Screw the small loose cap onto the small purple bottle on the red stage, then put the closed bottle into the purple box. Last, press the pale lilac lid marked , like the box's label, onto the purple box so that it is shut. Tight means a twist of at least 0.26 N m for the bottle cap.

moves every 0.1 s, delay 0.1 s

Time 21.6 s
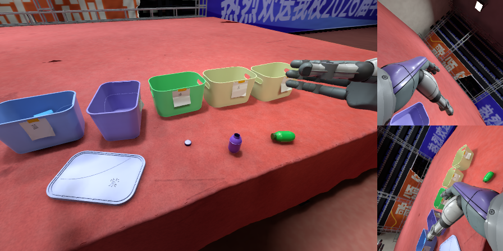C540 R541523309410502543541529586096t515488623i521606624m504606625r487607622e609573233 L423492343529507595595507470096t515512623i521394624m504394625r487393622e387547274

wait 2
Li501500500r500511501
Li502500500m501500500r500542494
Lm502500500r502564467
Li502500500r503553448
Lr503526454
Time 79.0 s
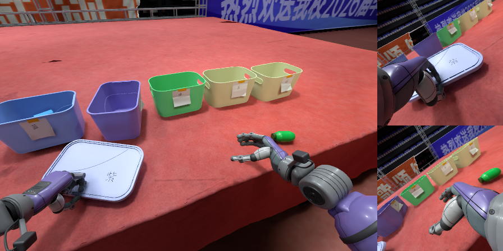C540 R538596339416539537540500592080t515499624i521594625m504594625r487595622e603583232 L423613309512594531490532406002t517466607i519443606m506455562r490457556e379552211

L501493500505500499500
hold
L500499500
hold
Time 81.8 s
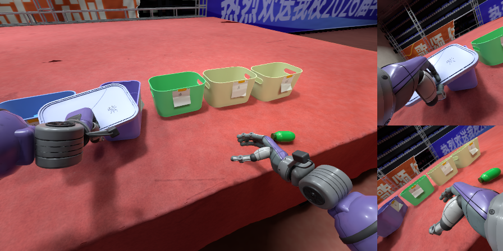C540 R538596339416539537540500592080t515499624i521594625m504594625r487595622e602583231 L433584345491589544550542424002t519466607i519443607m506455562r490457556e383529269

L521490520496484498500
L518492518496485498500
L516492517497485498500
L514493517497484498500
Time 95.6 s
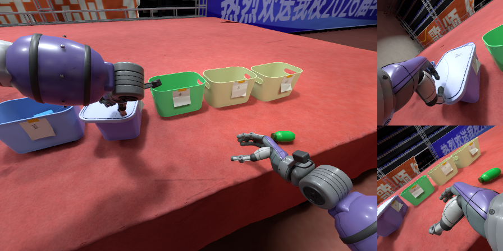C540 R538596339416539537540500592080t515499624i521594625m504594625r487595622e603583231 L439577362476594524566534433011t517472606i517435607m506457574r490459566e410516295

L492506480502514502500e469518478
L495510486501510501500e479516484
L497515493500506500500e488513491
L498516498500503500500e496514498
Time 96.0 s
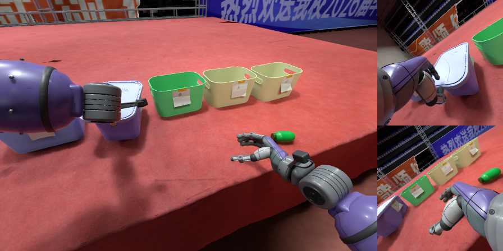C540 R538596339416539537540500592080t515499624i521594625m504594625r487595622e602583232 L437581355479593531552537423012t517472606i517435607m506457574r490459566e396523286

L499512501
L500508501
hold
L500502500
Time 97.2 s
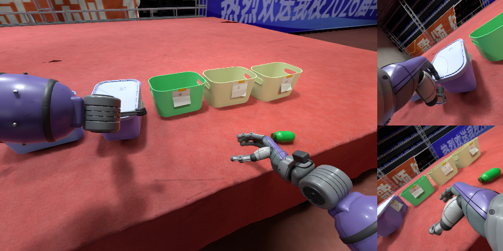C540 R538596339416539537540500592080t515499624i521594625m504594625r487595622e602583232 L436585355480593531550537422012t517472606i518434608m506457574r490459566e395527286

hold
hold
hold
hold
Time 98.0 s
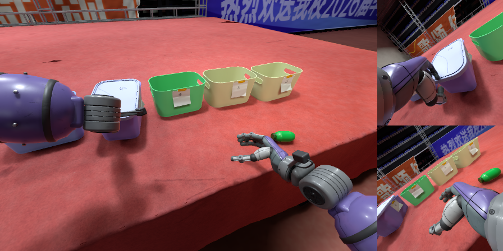C540 R538596339416539537540500592080t515499624i521594625m504594625r487595622e602583232 L436585355480593531550537422012t517472606i518434608m506457574r490459566e395527286

hold
hold
Li499500500
hold
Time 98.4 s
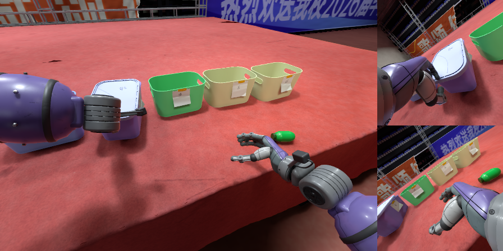C540 R538596339416539537540500592080t515499624i521594625m504594625r487595622e602583232 L436585355480593531550537422012t517472606i518434608m506457574r490459566e395527286

hold
hold
hold
hold
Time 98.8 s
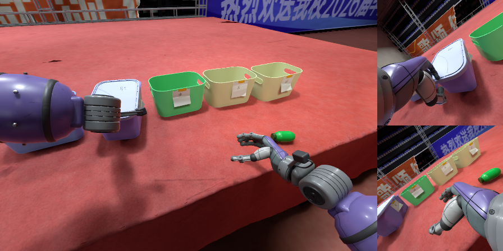C540 R538596339416539537540500592080t515499624i521594625m504594625r487595622e602583232 L436585355480593531550537422012t517472606i517434608m506457574r490459566e395527286

hold
hold
hold
hold
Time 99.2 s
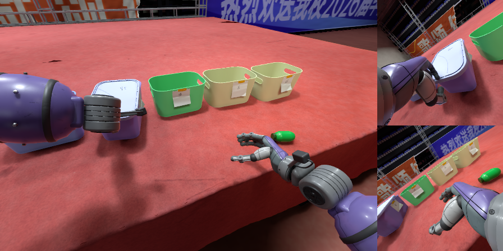C540 R538596339416539537540500592080t515499624i521594625m504594625r487595622e602583232 L436585355480593531550537422012t517472606i517434608m506457574r490459566e395527286

hold
hold
hold
hold
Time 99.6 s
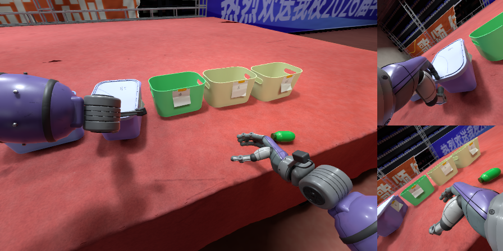C540 R538596339416539537540500592080t515499624i521594625m504594625r487595622e602583232 L436585355480593531550537422012t517472606i517434608m506457574r490459566e395527286

hold
hold
hold
hold
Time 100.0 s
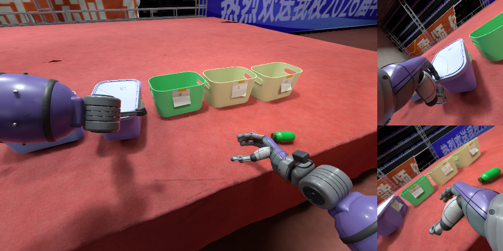C540 R538596339416539537540500592080t515499624i521594625m504594625r487595622e602583232 L436585355480593531550537422012t517472606i517434608m506457574r490459566e395527286

hold
Li500501500
hold
hold
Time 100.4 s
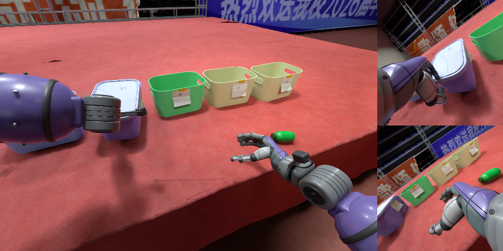C540 R538596339416539537540500592080t515499624i521594625m504594625r487595622e602583232 L436585355480593531550537422012t517472606i517434608m506457574r490459566e395527286

hold
hold
hold
hold
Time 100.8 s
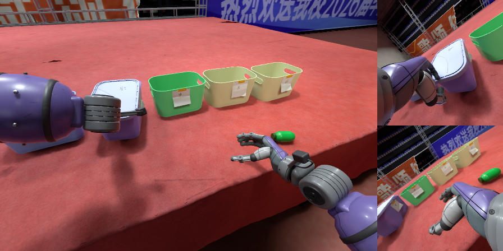C540 R538596339416539537540500592080t515499624i521594625m504594625r487595622e602583232 L436585355480593531550537422012t517472606i517435608m506457574r490459566e395527286

hold
hold
hold
hold
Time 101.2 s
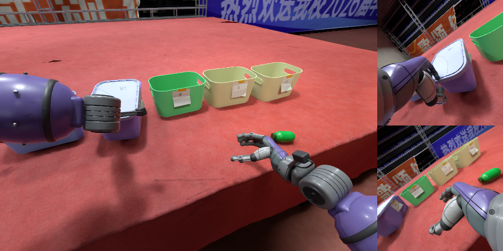C540 R538596339416539537540500592080t515499624i521594625m504594625r487595622e602583232 L436585355480593531550537422011t517472606i517435608m506457574r490459566e395527286

hold
hold
Li499500500
hold
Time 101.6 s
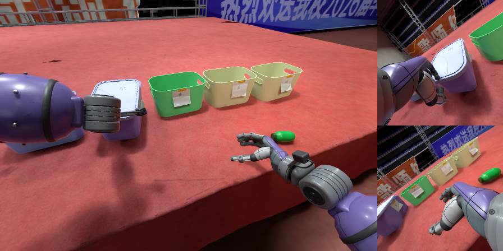C540 R538596339416539537540500592080t515499624i521594625m504594625r487595622e602583232 L436585355480593531550537422011t517472606i517435608m506457574r490459566e395527286

hold
hold
hold
hold
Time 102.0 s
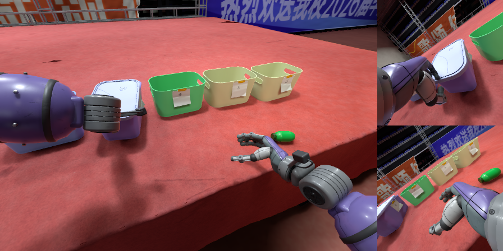C540 R538596339416539537540500592080t515499624i521594625m504594625r487595622e602583232 L436585355480593531550537422012t517472606i517435608m506457574r490459566e395527286

Li499500501
hold
hold
hold
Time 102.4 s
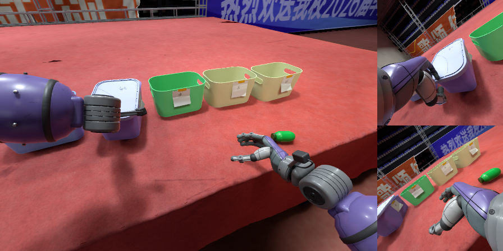C540 R538596339416539537540500592080t515499624i521594625m504594625r487595622e602583232 L436585355480593531550537422012t517472606i517434608m506457574r490459566e395527286

hold
hold
hold
hold
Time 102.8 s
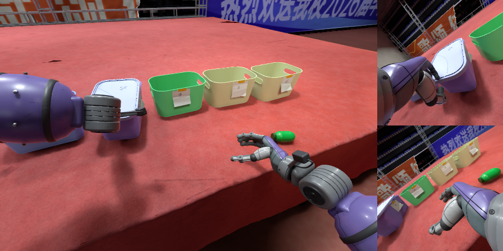C540 R538596339416539537540500592080t515499624i521594625m504594625r487595622e602583232 L436585355480593531550537422012t517472606i517434608m506457574r490459566e395527286

hold
Li500500499
hold
hold
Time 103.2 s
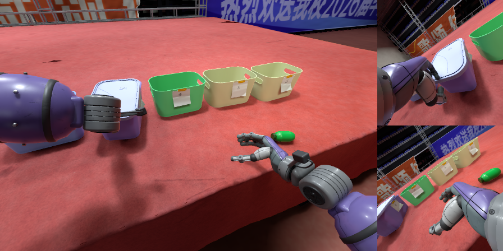C540 R538596339416539537540500592080t515499624i521594625m504594625r487595622e602583232 L436585355480593531550537422012t517472606i517434608m506457574r490459566e395527286

hold
hold
hold
hold
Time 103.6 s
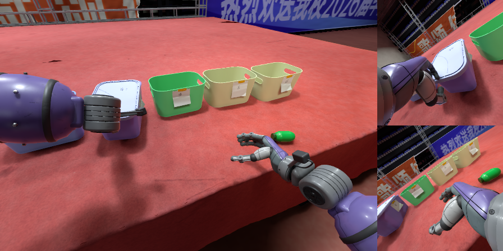C540 R538596339416539537540500592080t515499624i521594625m504594625r487595622e602583232 L436585355480593531550537422012t517472606i517434607m506457574r490459566e395527286

Li500501501
hold
hold
hold
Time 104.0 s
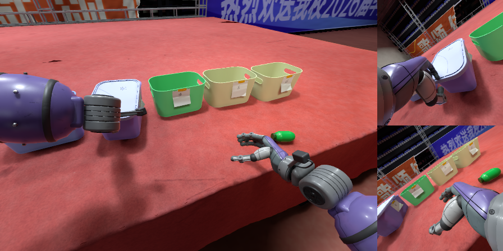C540 R538596339416539537540500592080t515499624i521594625m504594625r487595622e602583232 L436585355480593531550537422012t517472606i517435608m506457574r490459566e395527286

hold
hold
hold
hold
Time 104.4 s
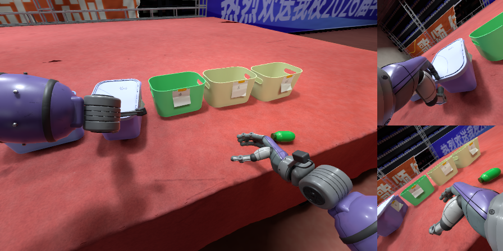C540 R538596339416539537540500592080t515499624i521594625m504594625r487595622e602583232 L436585355480593531550537422011t517472606i517435608m506457574r490459566e395527286

hold
Li499500500
hold
hold
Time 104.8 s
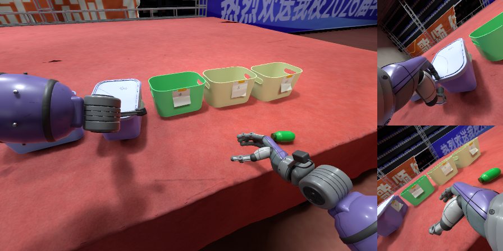C540 R538596339416539537540500592080t515499624i521594625m504594625r487595622e602583232 L436585355480593531550537422011t517472606i517435608m506457574r490459566e395527286

hold
Li500499500
hold
hold
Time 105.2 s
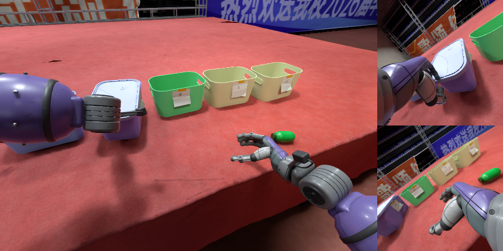C540 R538596339416539537540500592080t515499624i521594625m504594625r487595622e602583232 L436585355480593531550537422012t517472606i517434608m506457574r490459566e395527286

hold
hold
hold
Li499501501
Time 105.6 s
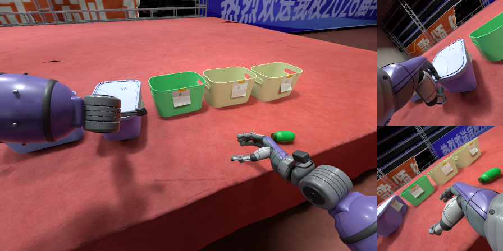C540 R538596339416539537540500592080t515499624i521594625m504594625r487595622e602583232 L436585355480593531550537422012t517472606i517434607m506457574r490459566e395527286

hold
hold
Li500501500
hold
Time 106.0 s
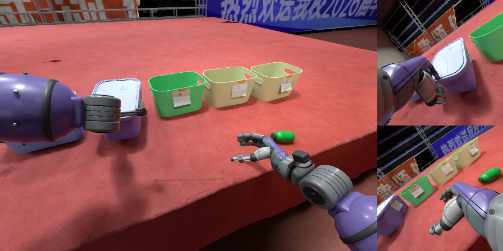C540 R538596339416539537540500592080t515499624i521594625m504594625r487595622e602583232 L436585355480593531550537422012t517472606i517434608m506457574r490459566e395527286

hold
hold
hold
hold
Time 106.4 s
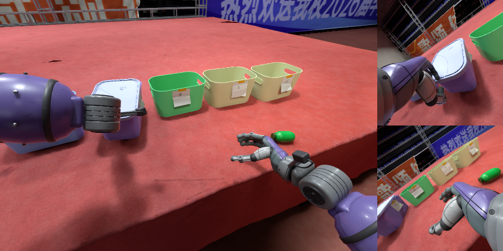C540 R538596339416539537540500592080t515499624i521594625m504594625r487595622e602583232 L436585355480593531550537422012t517472606i517435608m506457574r490459566e395527286

hold
hold
hold
hold
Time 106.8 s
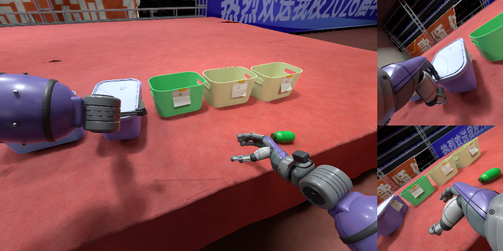C540 R538596339416539537540500592080t515499624i521594625m504594625r487595622e602583232 L436585355480593531550537422012t517472606i517435608m506457574r490459566e395527286

Li500500499
hold
hold
hold
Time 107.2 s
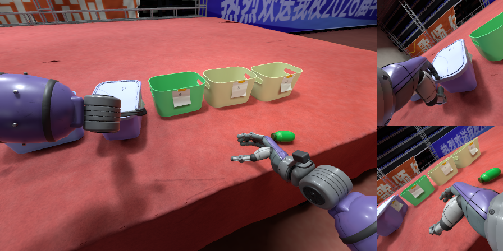C540 R538596339416539537540500592080t515499624i521594625m504594625r487595622e602583232 L436585355480593531550537422012t517472606i518434607m506457574r490459566e395527286

hold
Li499500501
hold
hold
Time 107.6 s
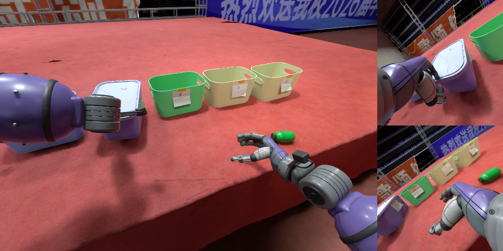C540 R538596339416539537540500592080t515499624i521594625m504594625r487595622e602583232 L436585355480593531550537422012t517472606i517434607m506457574r490459566e395527286

hold
L500500500
L500499500
L499498500
L497498501
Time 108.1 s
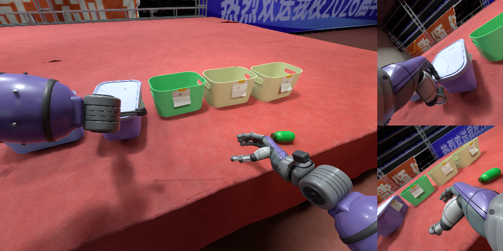C540 R538596339416539537540500592080t515499624i521594625m504594625r487595622e602583232 L436585355480593531550537422012t517472606i517434608m506457574r490459566e395527286

L493498502
L488498504i500501500
L485499505
L483500507
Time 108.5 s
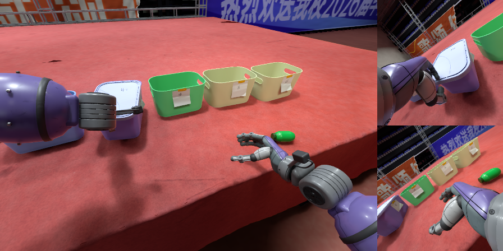C540 R538596339416539537540500592080t515499624i521594625m504594625r487595622e602583232 L433584356480593531550537422012t517472606i517434608m506457574r490459566e393527284

L486500509
L491500510
L495500512
L497500513t500499500
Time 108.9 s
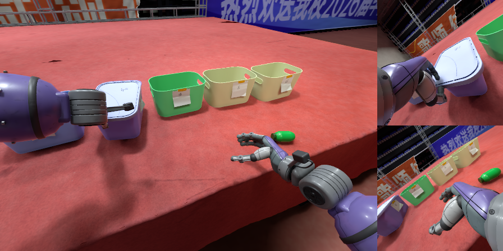C540 R538596339416539537540500592080t515499624i521594625m504594625r487595622e602583232 L427584359480593531550537422012t517472606i517435608m506457574r490459566e391528281

L499501512
L499501511
L500500510
L500500509
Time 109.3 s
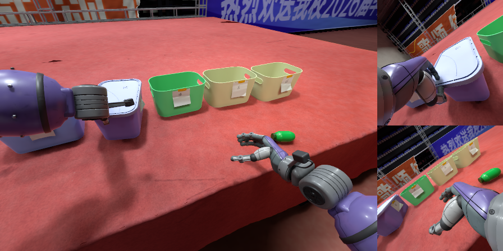C540 R538596339416539537540500592080t515499624i521594625m504594625r487595622e602583231 L426584364480593531550537422011t517472606i517435608m506457574r490459566e393528283

L500500508e504497505
L500500507e504497504
L500499506e503498503
Le502500502
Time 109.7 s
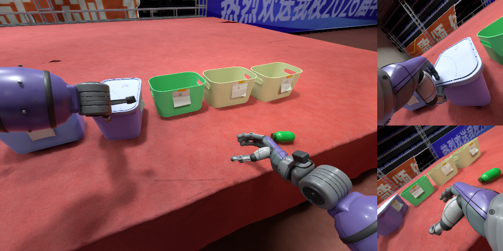C540 R538596339416539537540500592080t515499624i521594625m504594625r487595622e602583232 L427585368480593531550537422011t517472606i517435608m506457574r490459566e395527285

L500500502
hold
hold
hold
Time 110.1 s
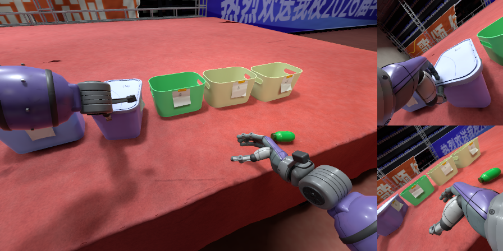C540 R538596339416539537540500592080t515499624i521594625m504594625r487595622e602583232 L427585369480593531550537422011t517472606i517435608m506457574r490459566e395527286

hold
hold
hold
hold
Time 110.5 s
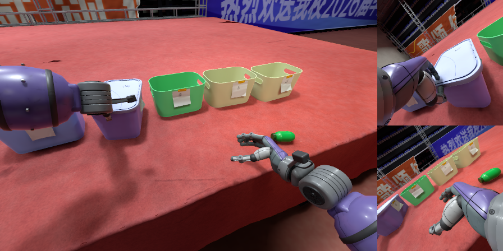C540 R538596339416539537540500592080t515499624i521594625m504594625r487595622e602583232 L427585369480593531550537422011t517471606i517435608m506457574r490459566e395527285

hold
hold
hold
hold
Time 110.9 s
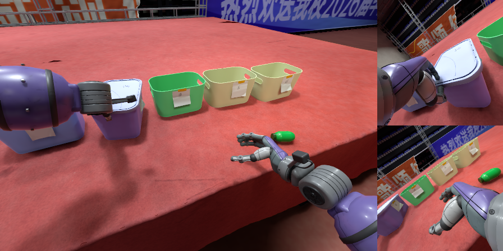C540 R538596339416539537540500592080t515499624i521594625m504594625r487595622e602583232 L427585369480593531550537422011t517471606i517435608m506457574r490459566e395527285

hold
hold
hold
hold
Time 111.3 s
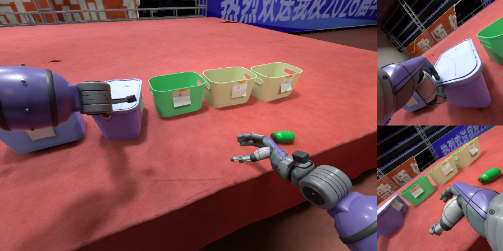C540 R538596339416539537540500592080t515499624i521594625m504594625r487595622e602583232 L427585369480593531550537422011t517471606i517435608m506457574r490459566e395527285

hold
hold
hold
hold
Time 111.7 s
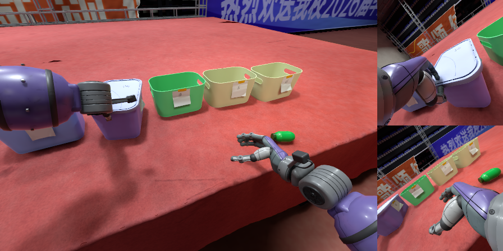C540 R538596339416539537540500592080t515499624i521594625m504594625r487595622e602583232 L427585369480593531550537422011t517471606i517435608m506457574r490459566e395527285

hold
L500498498
L500496497
L500491498
L500486500t500497500i500503500
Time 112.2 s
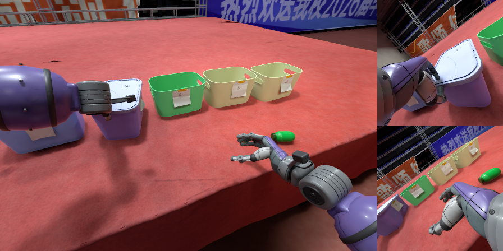C540 R538596339416539537540500592080t515499624i521594625m504594625r487595622e602583232 L427584368480593531550537422011t517471606i517435608m506457574r490459566e395527285

L500484510499500500500t501495500i501505500
L499485522498500499500i501505500
L498491536497500498500t500497500i501505500e518491516
L497496546497500498500i500504500
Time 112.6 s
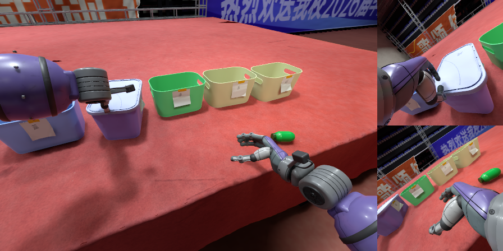C540 R538596339416539537540500592080t515499624i521594625m504594625r487595622e602583232 L426578373480593530551536422005t518468606i518439608m506457574r490459566e396525286

L497499551497500498500t500499500
L498502550497500498500t500498500
L498505541498500498500t500499500
L499508528498500498500t500497498i501505497m500500499r500500499
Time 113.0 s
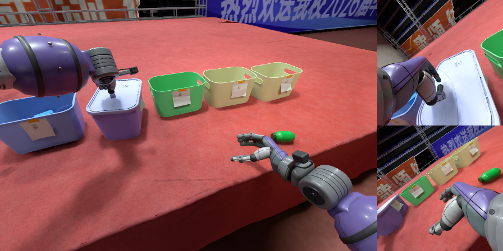C540 R538596339416539537540500592080t515499624i521594625m504594625r487595622e602583231 L425577393483595525552530420001t518466606i518442608m506457574r490459566e409524296

L499508516t500499500i500501500m500499500r500501500
L499507507t500498499i500503499m500499500e508501505
Lt500500501i500498501m500500501r500500501
L500501500
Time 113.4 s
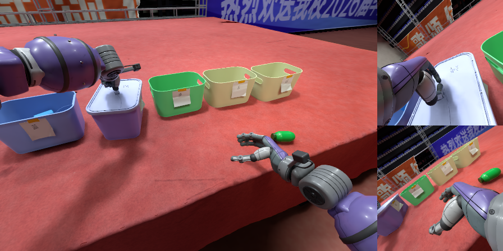C540 R538596339416539537540500592080t515499624i521594625m504594625r487595622e602583231 L425580401485596523553527419000t518464606i519444608m506456574r490460566e416526301

hold
hold
L500502500
L500504500
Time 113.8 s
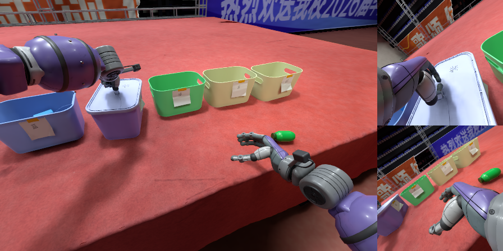C540 R538596339416539537540500592080t515499624i521594625m504594625r487595622e603583231 L425580401485596523553527419000t518463606i519443608m506457574r490460566e416526301

L500506500
L500508500
L500509500
L500508500
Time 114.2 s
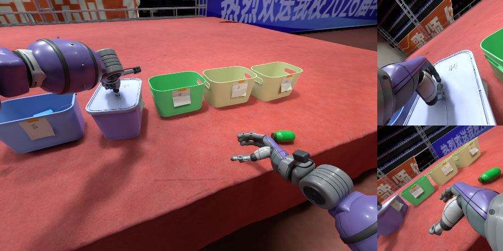C540 R538596339416539537540500592080t515499624i521594625m504594625r487595622e603583231 L425582401485596523552527419000t518463606i519443608m506457574r490460566e416527301

L500510500
L499512501t500501501
L499513501
L498513501t501502502
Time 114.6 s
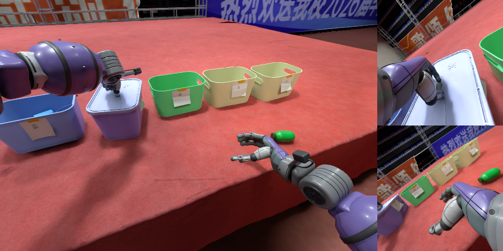C539 R538596339416539537540500592080t515499624i521594625m504594625r487595622e602583232 L425583401486596523553527419000t517462605i519443608m506457574r490460566e416527302

L498513501
Lt502503503
Lt502504503
hold
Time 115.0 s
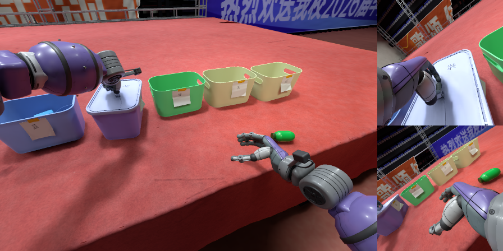C539 R538596339416539537540500592080t515499624i521594625m504594625r487595622e602583232 L425583401486596523553526419000t517461605i519443608m506457574r490460566e416528302

Lt502505503
hold
Lt502506503
Lt502506504
